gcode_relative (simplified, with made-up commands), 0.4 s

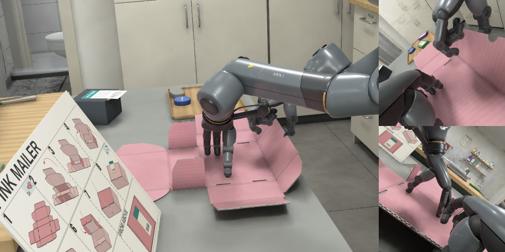R 367 -60 826, 26 2 -97, 97 0 26, 26, tips 18 17 108, 27 75 109, 6 44 75, -13 40 67. L 481 6 797, 2 -2 -100, 1 100 -2, 96, tips 17 9 122, 29 -107 123, 6 -108 125, -18 -106 121. Base. Camera 586 1177 1321, -2 -94 -35, -100 5 -7

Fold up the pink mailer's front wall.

T1 G91 G1 X0.8 Y-0.5 Z0.2 A-0.1 B0.1 C0.0 S22.5
T1 M100 (thumb) -1.2 1.1 0.0
T2 M100 (middle) 0.0 2.0 -0.3
